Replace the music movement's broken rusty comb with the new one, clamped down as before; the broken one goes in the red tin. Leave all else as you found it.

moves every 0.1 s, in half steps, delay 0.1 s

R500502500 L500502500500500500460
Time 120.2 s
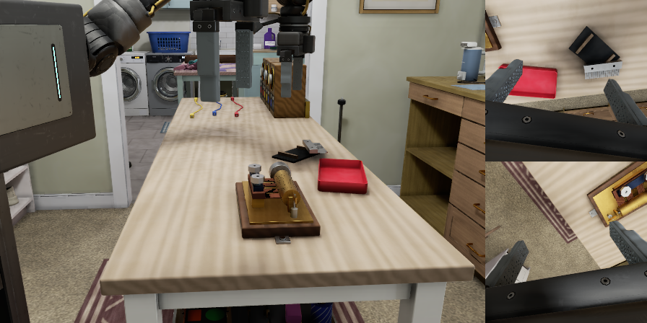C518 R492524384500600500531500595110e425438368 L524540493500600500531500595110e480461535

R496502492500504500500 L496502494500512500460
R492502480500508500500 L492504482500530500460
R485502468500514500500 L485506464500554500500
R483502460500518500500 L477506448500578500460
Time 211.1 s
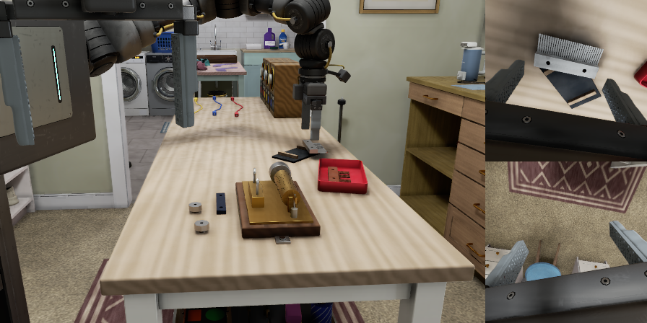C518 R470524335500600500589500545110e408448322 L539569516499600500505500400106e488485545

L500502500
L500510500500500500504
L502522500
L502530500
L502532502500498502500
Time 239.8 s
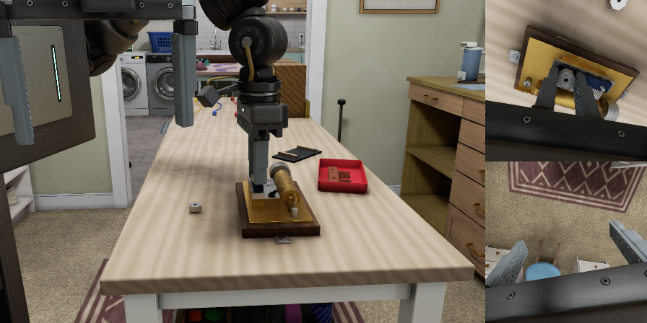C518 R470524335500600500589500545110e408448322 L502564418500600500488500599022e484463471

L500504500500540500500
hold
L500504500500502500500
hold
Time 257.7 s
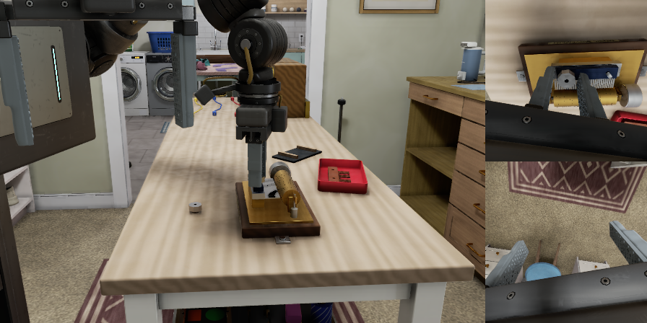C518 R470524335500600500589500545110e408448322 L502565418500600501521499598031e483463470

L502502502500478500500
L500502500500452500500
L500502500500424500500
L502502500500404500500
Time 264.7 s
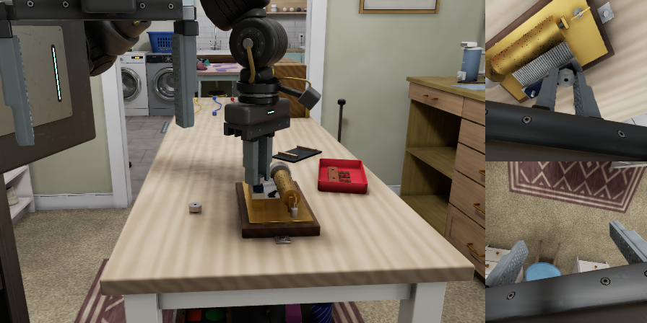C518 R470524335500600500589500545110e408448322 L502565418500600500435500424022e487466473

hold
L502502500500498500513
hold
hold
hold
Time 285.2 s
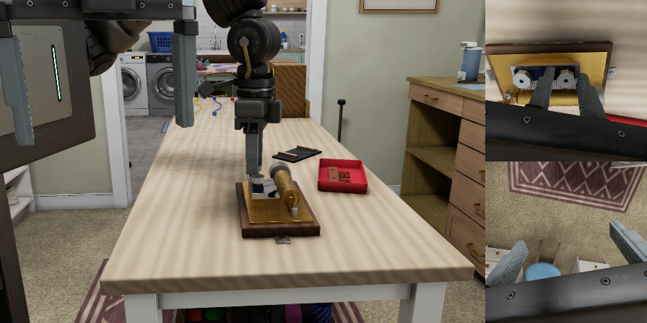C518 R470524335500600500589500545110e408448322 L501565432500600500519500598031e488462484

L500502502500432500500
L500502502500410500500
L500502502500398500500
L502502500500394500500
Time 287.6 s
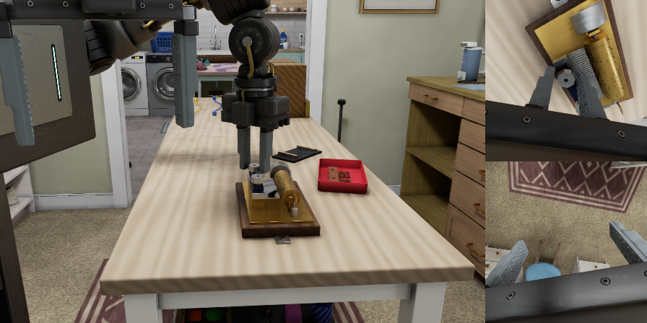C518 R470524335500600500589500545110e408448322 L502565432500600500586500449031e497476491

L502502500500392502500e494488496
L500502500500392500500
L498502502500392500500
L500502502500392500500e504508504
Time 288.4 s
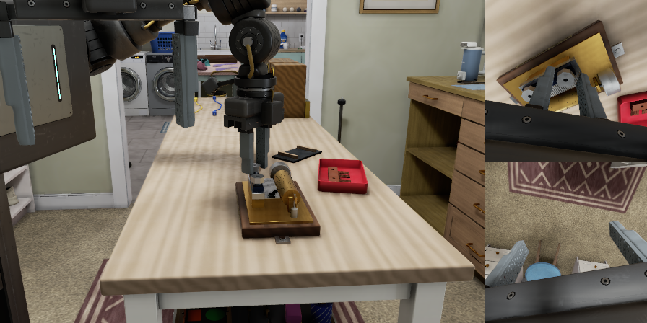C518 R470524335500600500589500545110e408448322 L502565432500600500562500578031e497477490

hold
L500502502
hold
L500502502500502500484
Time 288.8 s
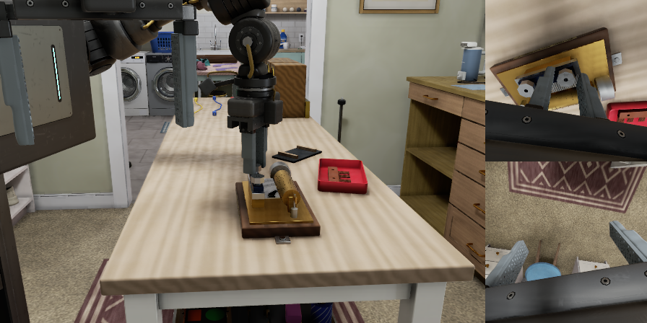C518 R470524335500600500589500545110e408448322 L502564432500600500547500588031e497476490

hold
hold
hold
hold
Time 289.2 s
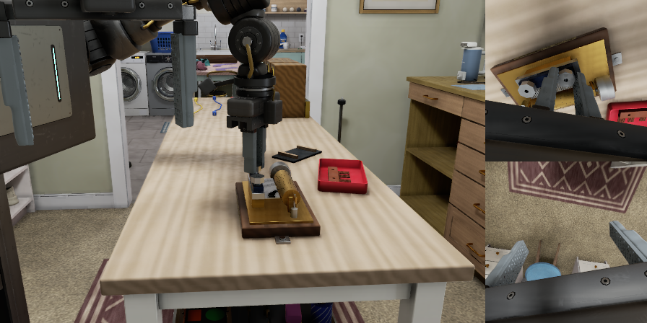C518 R470524335500600500589500545110e408448322 L501564432500600500548500588022e497476490

hold
L500502502500514500492
L500502502500538500500
L500502500500566500500
L500502500500590500500
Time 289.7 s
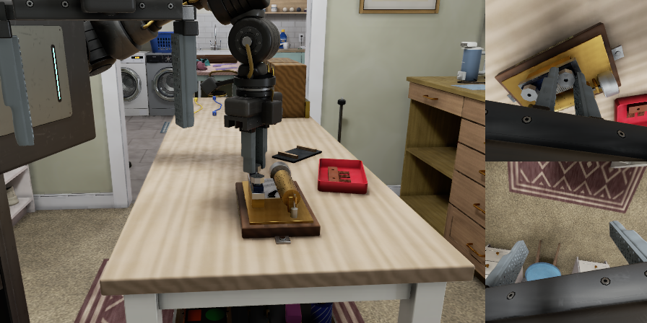C518 R470524335500600500589500545110e408448322 L502564432500600500563500577022e496476490

L500502500500602500500e490480498
L500502500500608500500
L500502500500608500500e488478496
L500502500500608500500
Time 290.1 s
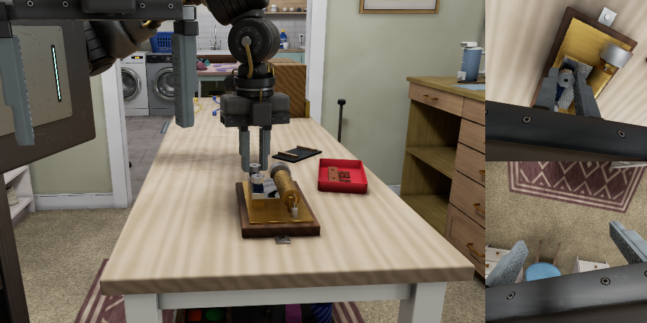C518 R470524335500600500589500545110e408448322 L502564432500600500599500514022e495473490

L500502500500608502500e488478496
L500502500500608502500
L500502500500608500500
L500502500500608500500e488478494
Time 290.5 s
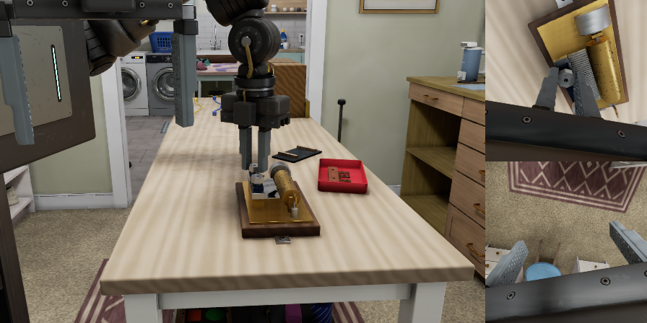C518 R470524335500600500589500545110e408448322 L502564432500600500585500448022e493470489

L500502500500608500500
L500502502500608500500
L500502502500608500500e486480494
L498502502500608500500
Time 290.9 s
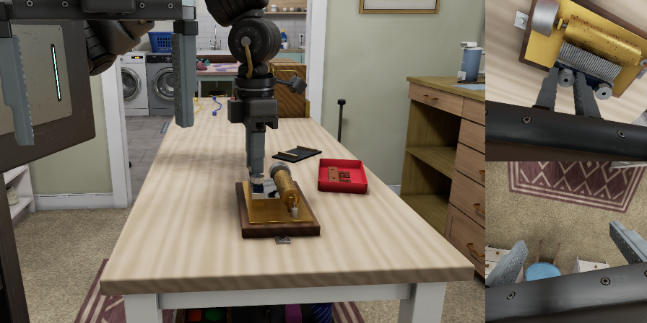C518 R470524335500600500589500545110e408448322 L502565432500600500514500401022e491467487

L498502502500606500500e494492498
L498502502500608500500
L498502502500608500500
L500502502500608500500e500502502
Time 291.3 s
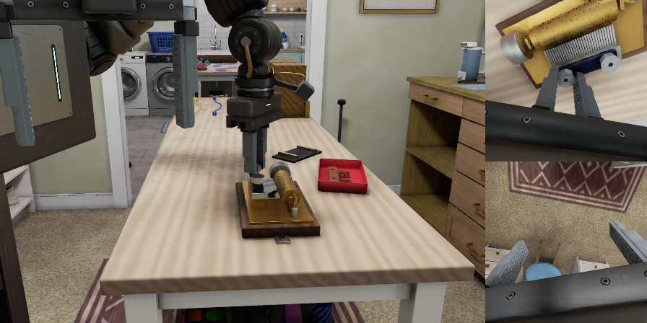C518 R470524335500600500589500545110e408448322 L502565432500600500439500420022e490464486

L500502502500606500500
L500502502500606500500e500498502
L500502502500608500500e502500502
L500502502500608500500
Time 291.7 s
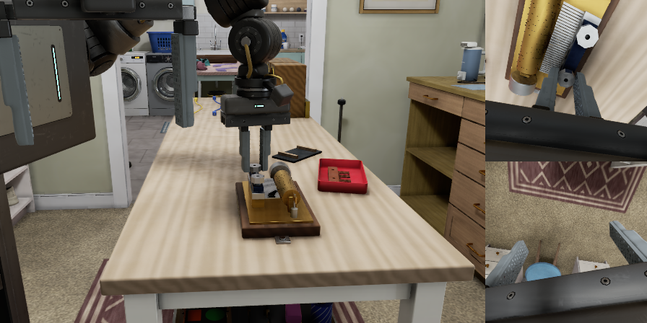C518 R470524335500600500589500545110e408448322 L502565432500600500401500486022e489465486

L500502502500606500500
L500502502500608500500e498498502
L500502502500608500500
L500502502500608500500e500500504
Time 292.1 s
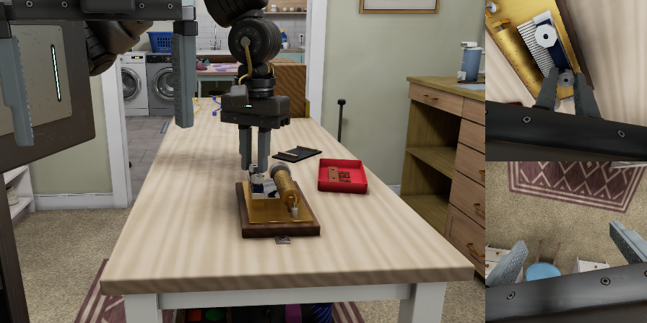C518 R470524335500600500589500545110e408448322 L502565432500600500420500560022e489464486

L500502502500608500500
L500502502500608500500
L500502502500598500500
L500502502500580500500
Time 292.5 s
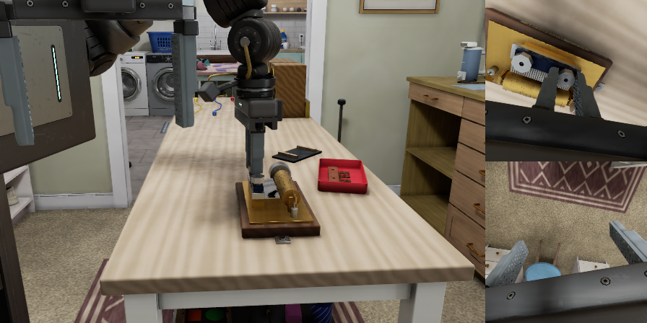C518 R470524335500600500589500545110e408448322 L501565432500600500486500599022e489464485

L500502502500554500500
L500502502500526500500
hold
hold
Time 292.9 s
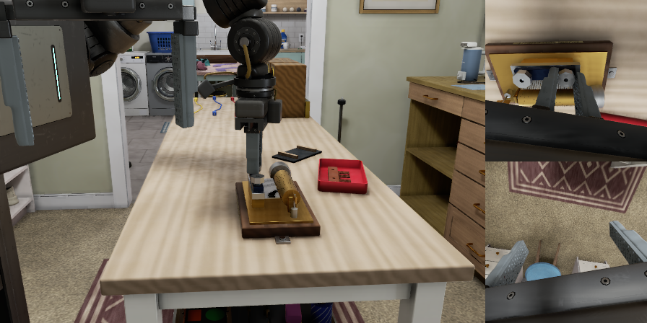C518 R470524335500600500589500545110e408448322 L501565432500600500519500598022e488462485

L500502502500500500510
L500502502500500500509
hold
hold
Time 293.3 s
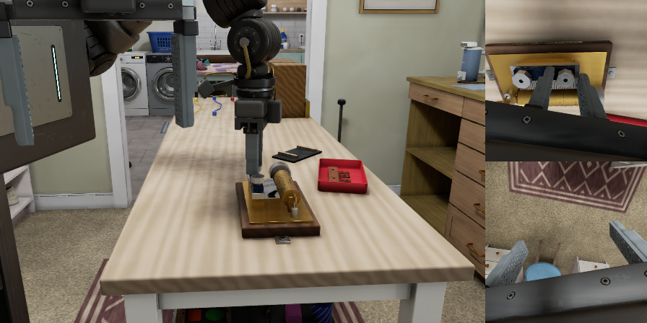C518 R470524335500600500589500545110e408448322 L501565432500600500519500598032e488462485

L502502500500496500500
L502502500500472500500
L500504500500444500500
L500504500500416500500
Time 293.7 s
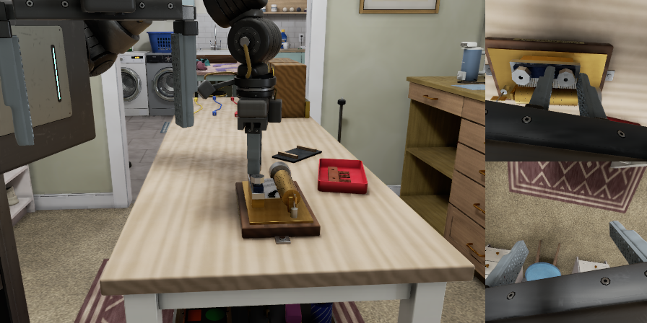C518 R470524335500600500589500545110e408448322 L502565432500600500506500600031e488463485

L500502500500398500500
L500502502500392500500
L500502502500388500500
L500502502500388500500e508510510
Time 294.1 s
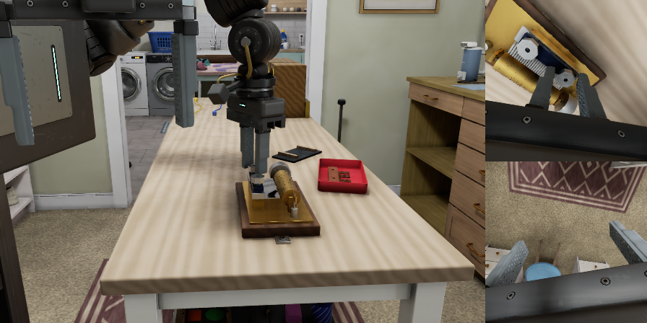C518 R470524335500600500589500545110e408448322 L501565432500600500438500578031e491466487

L502502500500388500500
L500502500500388500500
L500504500500388500500
L502504502500388500500
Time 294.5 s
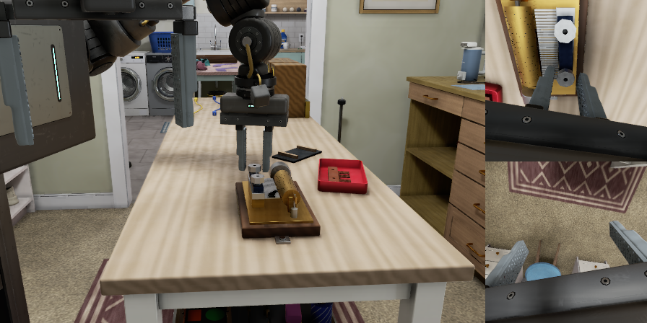C518 R470524335500600500589500545110e408448322 L501565432499600500400499507031e493470488

L502502502500388500500e506510506
L500502500500388500500
L498502500500388500500
L500502500500390500500
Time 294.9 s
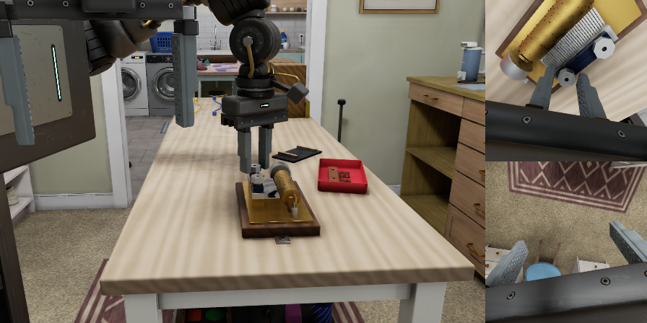C518 R470524335500600500589500545110e408448322 L501565432500600499426499432031e495473490

L502502500500388500500e504508502
L500504502502388500500
L498504500502390500500e500498500
L500502500500390500500e496492500
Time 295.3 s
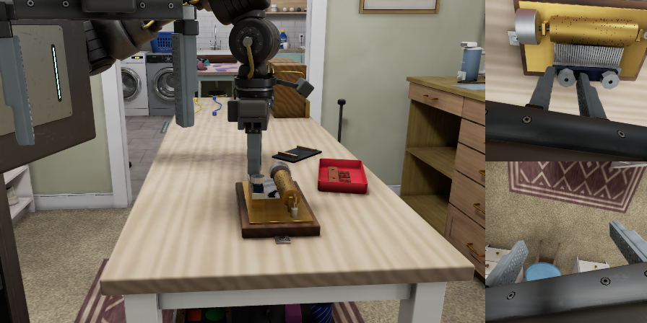C518 R470524335500600500589500545110e408448322 L501565432500600500499500400031e497477491

L500500500500388500500
L500502502500386500500e500500504
L502504502500392500500e496490500
L502502500500406500500
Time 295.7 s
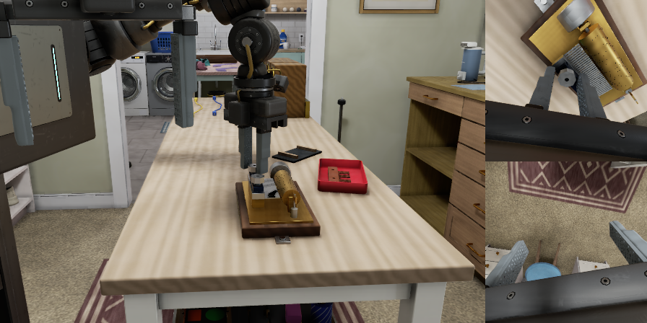C518 R470524335500600500589500545110e408448322 L501565432500600500565500424031e497477491

L500502500500428500500
L500502502500458500500
hold
hold
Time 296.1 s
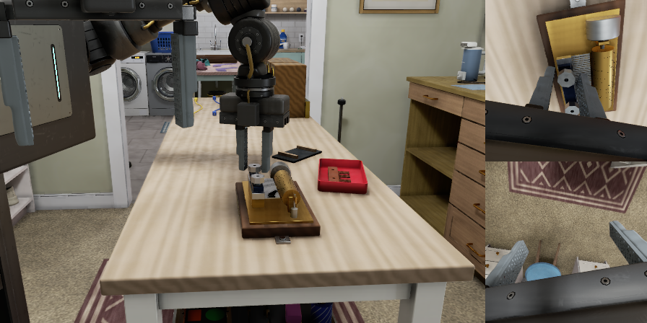C518 R470524335500600500589500545110e408448322 L502565432500600500595500468031e497477491

hold
L500502500500500500485
hold
hold
hold
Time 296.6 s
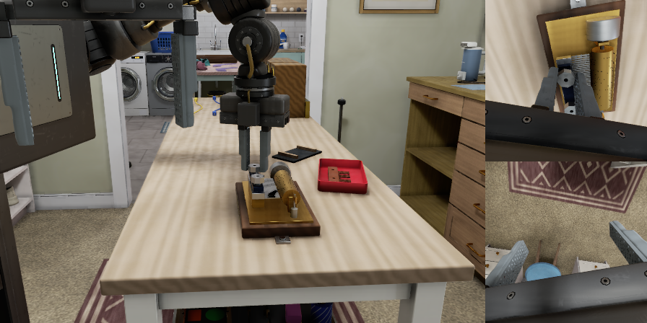C518 R470524335500600500589500545110e408448322 L502565432500600500595500469022e497477491

L500504500500506502500
L500504500500528502492e494488498
L500504500500554500500
L500504500500582500500
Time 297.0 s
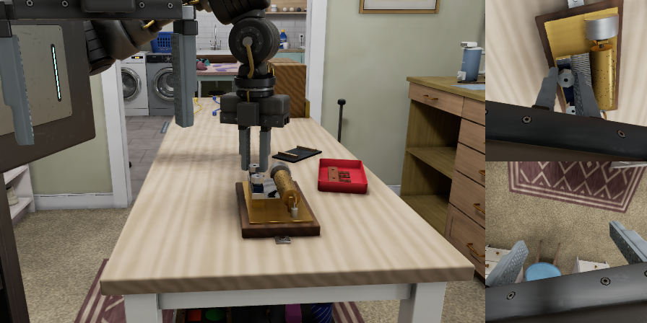C518 R470524335500600500589500545110e408448322 L502565432500600500592500461022e497477491

L500504500500602500500
L498504500500608500500e488478496
L498504500500610500500
L498504500500610500500
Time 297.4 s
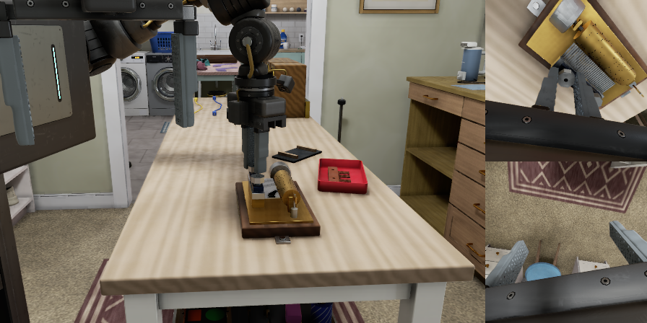C518 R470524335500600500589500545110e408448322 L502565432500600500555500416022e495474490

L498504502500612500500
L498504502500612500500e488476494
L498504502500610500500
L498504502500612500500
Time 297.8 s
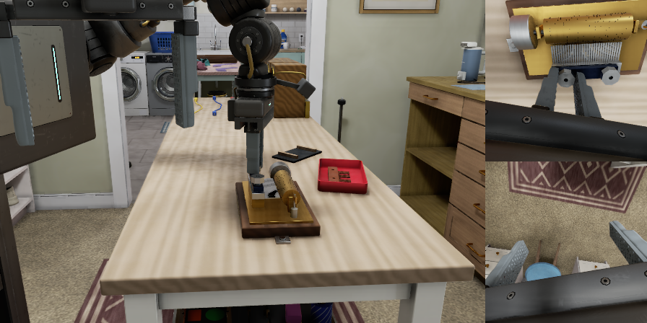C518 R470524335500600500589500545110e408448322 L502565432500600500468500405022e493470489

L498504502500612500500
L498504502500612500500e484478492
L498504502500610500500
L500504502500612500500
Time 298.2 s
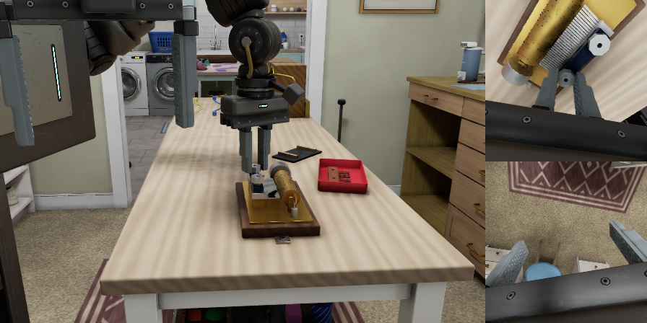C518 R470524335500600500589500545110e408448322 L502565432500600500409500459022e491467487

L500504502500612500500e496492500
L500504502500612500500
L500504502500610500500e496494500
L500504502500612500500e500500504
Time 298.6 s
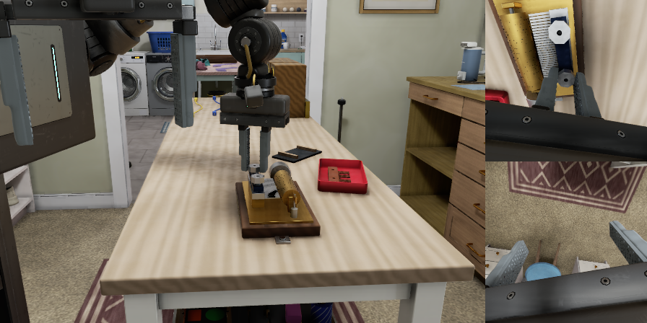C518 R470524335500600500589500545110e408448322 L502565432500600500407500538022e490465486

L500504502500606500500
L500502502500472500500e496494500
hold
hold
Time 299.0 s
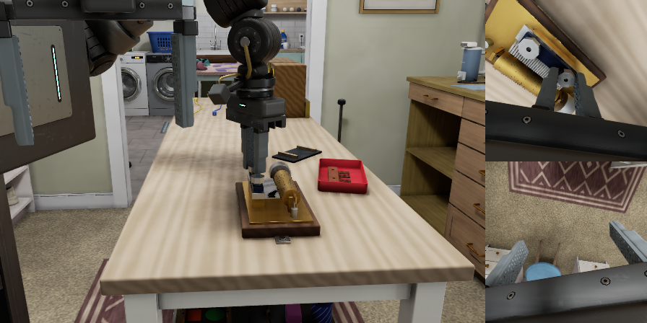C518 R470524335500600500589500545110e408448322 L501565432500600500434500575022e489465486

hold
hold
L500502502500498500523
hold
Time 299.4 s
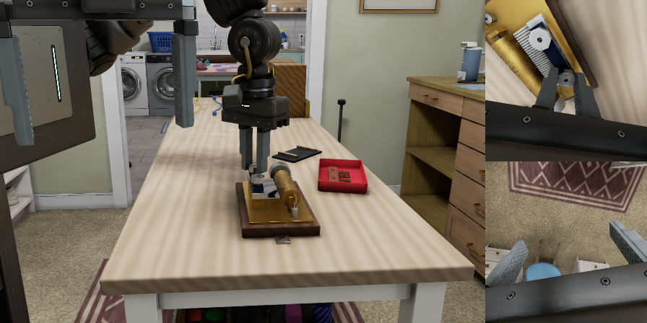C518 R470524335500600500589500545110e408448322 L502565432500600500422500563022e489465486

hold
hold
L502498500
L500484500
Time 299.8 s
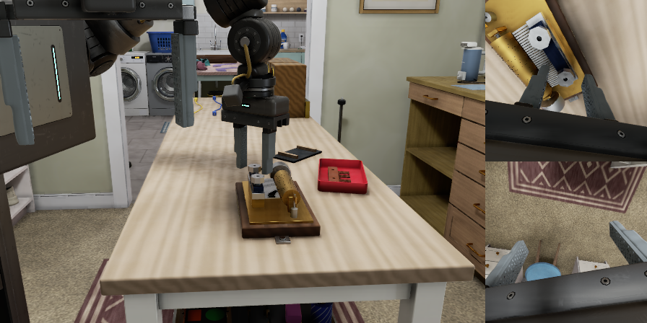C518 R470524335500600500589500545110e408448322 L501565432500600500422500562045e489465486

L496468500
L488458502
L476450502
L456442505
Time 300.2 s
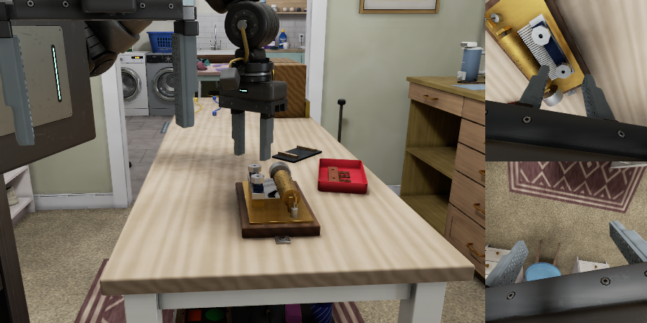C518 R470524335500600500589500545110e408448322 L500557432500600500422500562045e487461487

L440440505
L440444505
L450456505
L464470505
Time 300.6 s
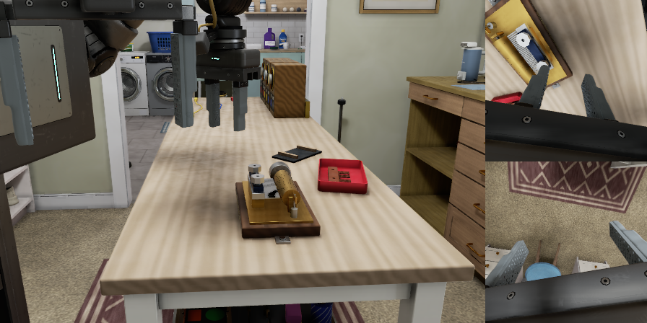C518 R470524335500600500589500545110e408448322 L488544433501600500422501562045e481452492

L478484502
L492494502
hold
hold
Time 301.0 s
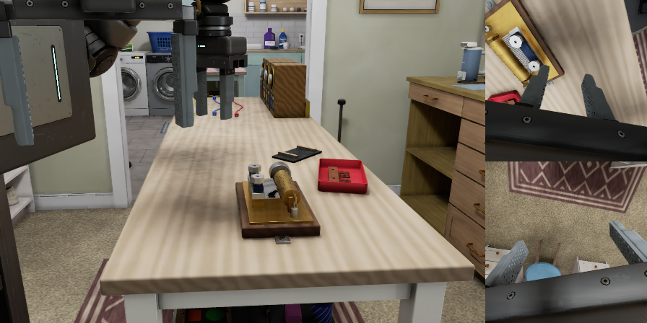C518 R470524335500600500589500545110e408448322 L484541433500600500422500562045e478449493

hold
hold
hold
hold
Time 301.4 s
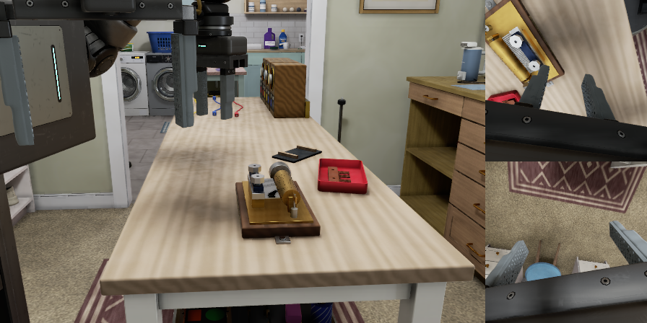C518 R470524335500600500589500545110e408448322 L484541433500600500422500562045e478449493

hold
hold
hold
hold
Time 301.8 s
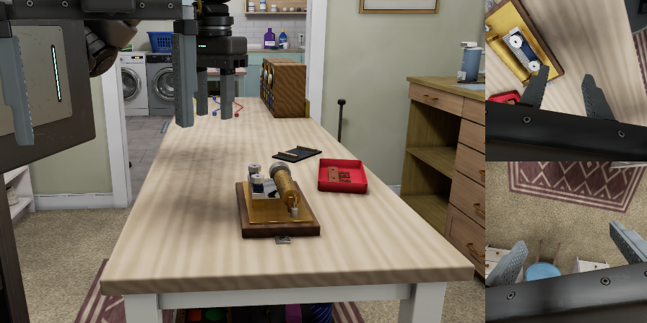C518 R470524335500600500589500545110e408448322 L484541433500600500422500562045e478449493

done
